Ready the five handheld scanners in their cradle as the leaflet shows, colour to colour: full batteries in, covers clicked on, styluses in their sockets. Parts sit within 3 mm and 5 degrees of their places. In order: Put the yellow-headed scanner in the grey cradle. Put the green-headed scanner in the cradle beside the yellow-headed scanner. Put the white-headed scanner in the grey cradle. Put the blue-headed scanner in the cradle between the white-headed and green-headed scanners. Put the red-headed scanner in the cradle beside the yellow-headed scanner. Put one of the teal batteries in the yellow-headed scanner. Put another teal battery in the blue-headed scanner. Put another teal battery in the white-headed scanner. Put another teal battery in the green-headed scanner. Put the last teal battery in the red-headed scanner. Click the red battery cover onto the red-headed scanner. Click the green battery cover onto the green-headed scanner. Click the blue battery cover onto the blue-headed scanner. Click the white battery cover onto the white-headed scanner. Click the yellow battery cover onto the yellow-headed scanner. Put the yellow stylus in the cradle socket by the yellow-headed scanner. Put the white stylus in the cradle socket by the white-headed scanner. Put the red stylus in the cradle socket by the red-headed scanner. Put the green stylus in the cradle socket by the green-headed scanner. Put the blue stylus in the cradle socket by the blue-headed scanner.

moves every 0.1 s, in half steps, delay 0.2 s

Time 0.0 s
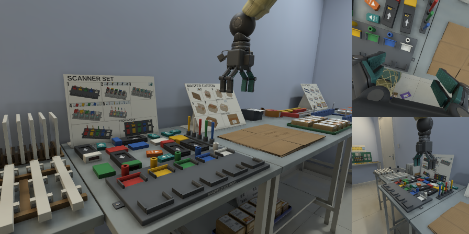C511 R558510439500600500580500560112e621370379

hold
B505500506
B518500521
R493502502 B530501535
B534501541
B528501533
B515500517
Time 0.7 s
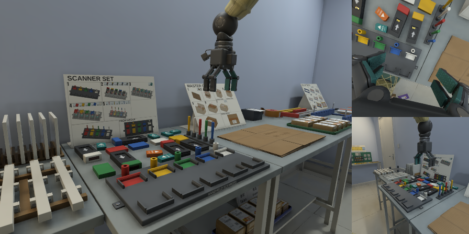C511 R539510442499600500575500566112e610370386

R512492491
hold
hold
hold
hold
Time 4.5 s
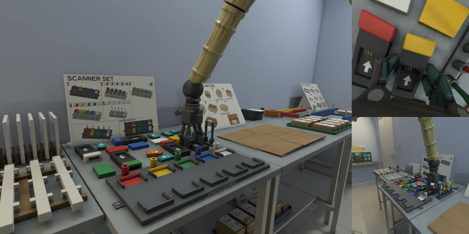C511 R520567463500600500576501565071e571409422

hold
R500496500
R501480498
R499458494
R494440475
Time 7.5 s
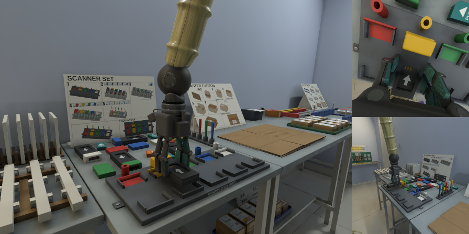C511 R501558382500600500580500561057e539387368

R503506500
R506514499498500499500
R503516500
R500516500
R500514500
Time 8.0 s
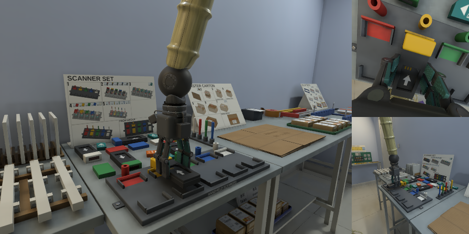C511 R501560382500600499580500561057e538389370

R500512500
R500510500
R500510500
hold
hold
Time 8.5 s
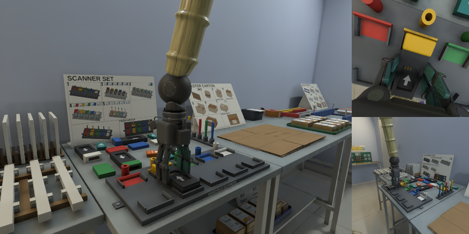C511 R501564382500600499580501560057e536392370

R500502500500500500511
hold
hold
hold
R501490498
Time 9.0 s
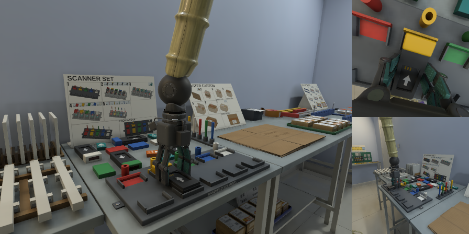C511 R501564382500600499580500560069e536392371

R501474498
R498466503
R490470510500502500500
R473478522500502500503
R451488539500502500500
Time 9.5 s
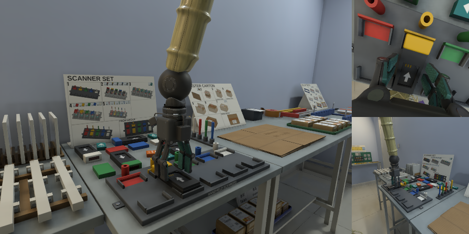C511 R501559383500600499580500560069e539388369

R436494552500504500500
R430496557500506500500e490526530
R427496561500506500500e487530530
R427498561502504501500e484534528
R425498561502504501500e481536526
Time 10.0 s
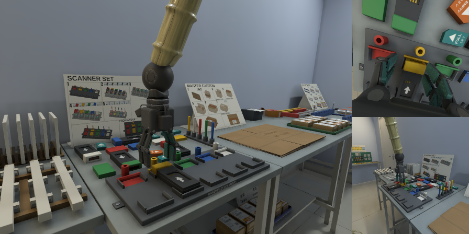C511 R486556395500600499582500557072e538393376

R427498561502504501500
R430500557502504501500
R437504551502504501500
R454508538502504501500
R474516521
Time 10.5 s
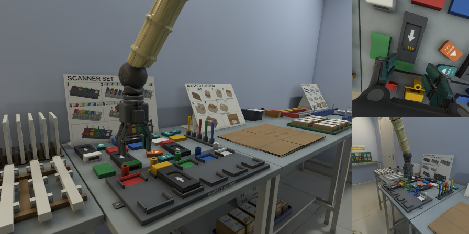C511 R467555411500600499584500554072e533402382

R490514507
hold
R500500500
hold
hold
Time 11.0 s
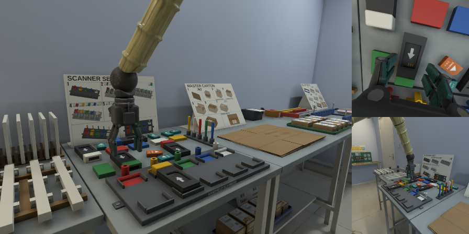C511 R461558416500600500585500552072e530408384

hold
R498500499499498502500
R497498498499494502500
R497498498500492500500
R495500496500492500500
hold
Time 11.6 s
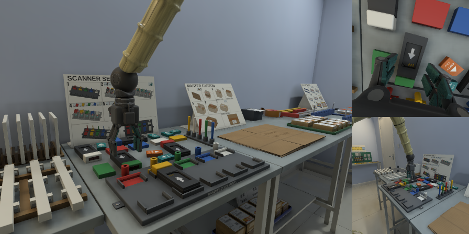C511 R460558416499600500584501555072e530408385

hold
hold
hold
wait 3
R500510500
R500520500503500500500
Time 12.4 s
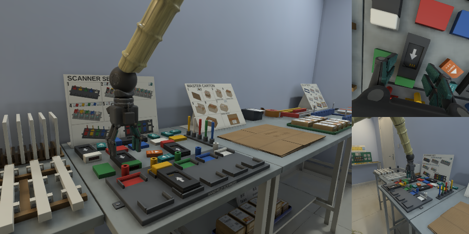C511 R460558416499600499582501557072e530408385

R499530502
R498534499
R500528500
R502518501
R501510498
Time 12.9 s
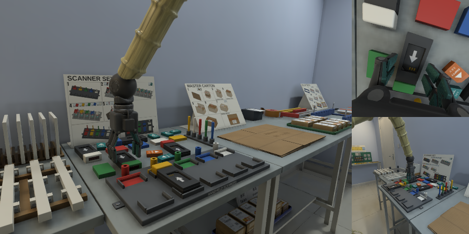C511 R459564416500600501582500557072e527412385

hold
hold
R500498500500500500476
hold
hold
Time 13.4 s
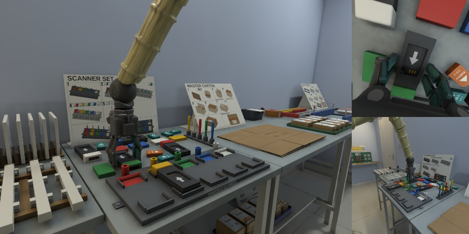C511 R460567416499600501582500557072e526414386

hold
R500496500
R500478500
R501456498500496500500
R507436498500490500500
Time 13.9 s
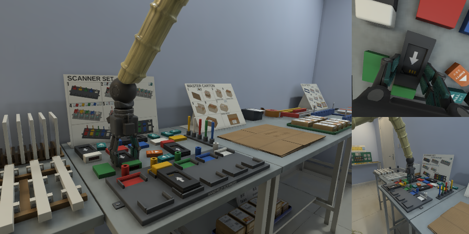C511 R460567416499600501582500557057e527414386

R514430495500482500500
R519450494498472499500
R522474494498466499500
R523490492498466499500
R523498492500464500500
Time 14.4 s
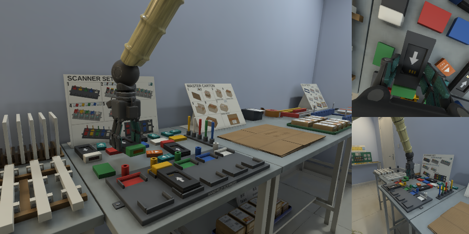C511 R463552415499600501571500571057e536402386

R524500491500464500500
R524498491500464500500e526494525
R523498492500464500500
R525498494498466499500
R524498491498466499500
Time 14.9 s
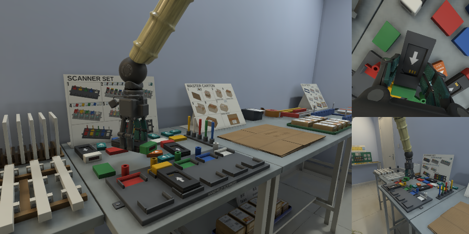C511 R470552413499600500542500591057e543400392

R523498492500464500500
R525498494500464500500
R526498492500464500500
R524498491500464500500
R524500491500464500500
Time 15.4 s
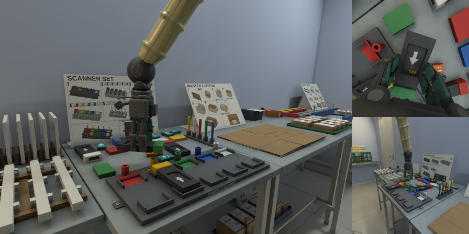C511 R476552411499600500512500599057e548399396

R523500492500464500500
R524500491500466500500
R524498491498466499500
R524498491500464497500
R523498492500464500500
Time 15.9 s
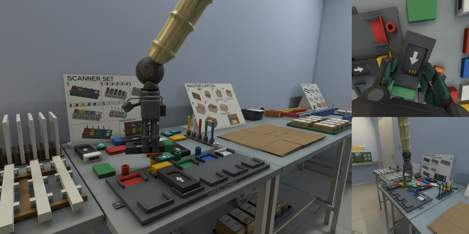C511 R482552409499600500478500597057e554398401

R525498494500464500500e528500523
R525498494500464500500e528502523
R524500491500464500500e526502519
R524500491500464500500
R523498492500464500500
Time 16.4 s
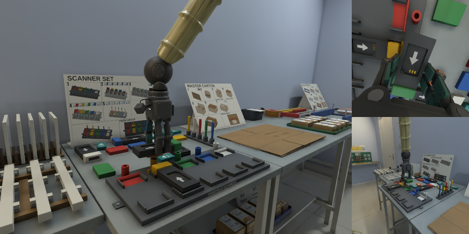C511 R489551407499600500445500584057e561398406

R523498492500466500500
R523498492500466500500
R524498491498464499500
R524498491498464499500
R526498492500464500500
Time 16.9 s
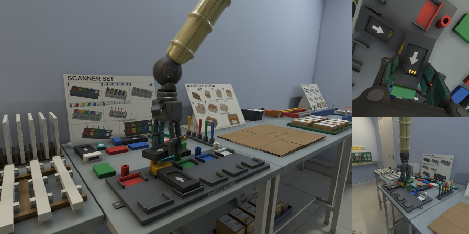C511 R496552405499600500420499560057e568398411

R523498492500464500500
R523498492500464500500
R524500491500464500500
R524500491500466500500e526506519
R524498491500466500500
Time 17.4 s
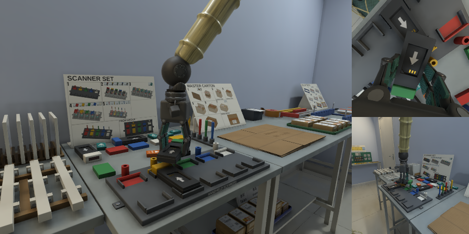C511 R502552402499600500404499528057e575399415

R523498492500464500500
R523498492500464500500
R523498492500464500500
R524498491500464500500
R524498491498464499500
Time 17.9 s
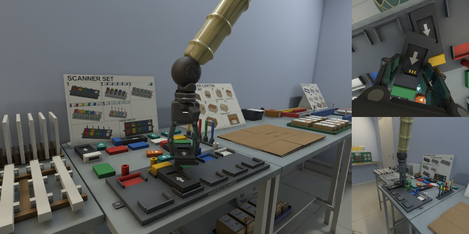C511 R510552400499600500400499491057e583400420

R523498492498464499500
R525500494500466500500e525508514
R524502491500466500500e522508514
R522506491500466500500e516510512
R520512493500470500500e510512510
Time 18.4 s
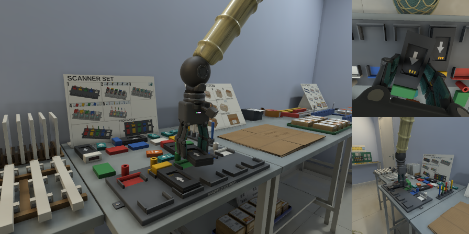C511 R516552398499600500410499457057e590402424

R514522495500480500500e497512508
R508528496500490500500e485516506
R504520498501496498500
R500506500
hold
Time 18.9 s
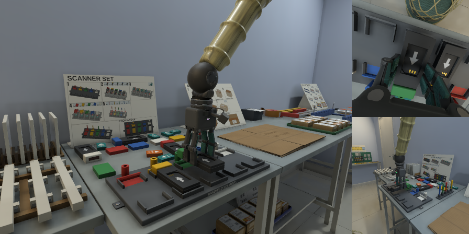C511 R520557397499600500420499440057e589405426

hold
hold
R500504497500498500500
R499510494
R498514496
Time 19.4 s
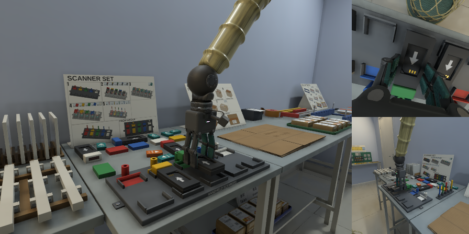C511 R520558397500600500420500440057e588405426

R498514499
R501514498
R501512498
R500510500
R500508500
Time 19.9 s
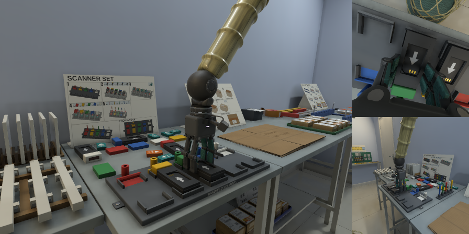C511 R520562396500600500421500439057e584408426

R500504500
hold
hold
R500500500500500500500
R500502500500500500511
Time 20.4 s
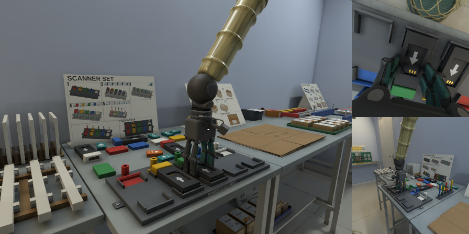C511 R520563396500600500421500439057e584408427

hold
hold
hold
R500496497
R500478497
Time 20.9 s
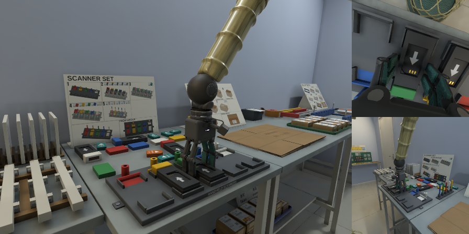C511 R520564396500600500421499439068e584408427

R496460502e533482500
R478454509e529488502
R456462515500500500503e509498502
R426478525e482514504
R406490532e462528507
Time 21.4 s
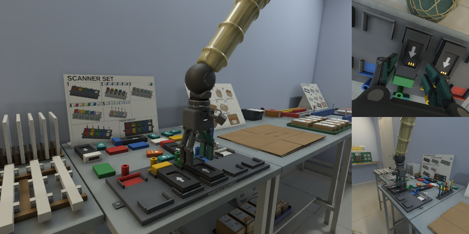C511 R517555397499600500421499439069e588406426

R399498535e452536507
R399500535500498500500
R398500536
R395500537
R396500535500498503500
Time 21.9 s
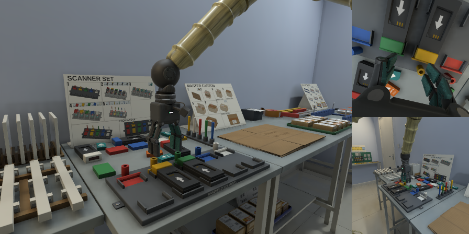C511 R488553408500600500421500438072e575415428

R398500536e448546499
R398500536e444550495
R398502536e441548489
R398502536e439548485
R396500535503498502500e436552482
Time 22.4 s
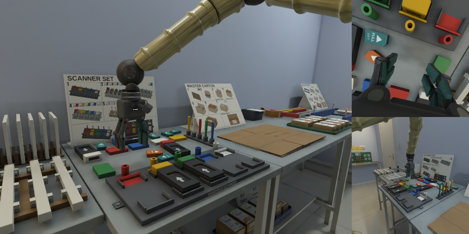C511 R460553418500600499422499438072e559428426

R398500536
R398502536
R402506534
R413512530
R439520522
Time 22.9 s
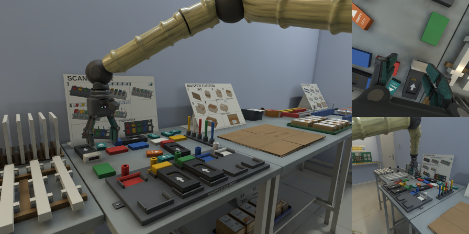C511 R432553428500600499422500437072e541444420

R466526512503498502500
R488518506
R499506502
R500498500
hold
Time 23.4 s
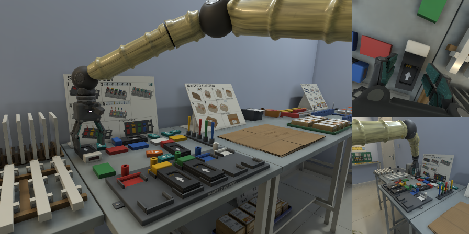C511 R423558432500600500423500437072e533453416

R498500499500500500500
R502500501
hold
hold
R496508499500502500500
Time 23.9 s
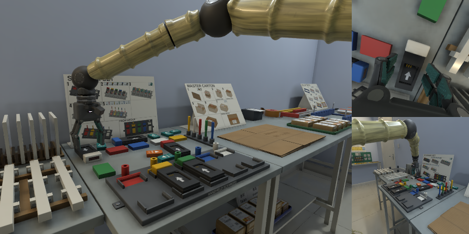C511 R423558432499600500423500436072e533453416

R492520497
R492530497500502500500
R497534498
R501530498
R500520500e498518503
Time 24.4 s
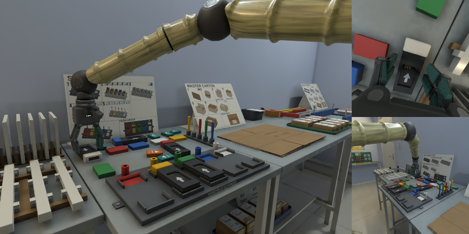C511 R422563431499600500422500438071e531456415

hold
R500504500
hold
R501500498500500500476
hold
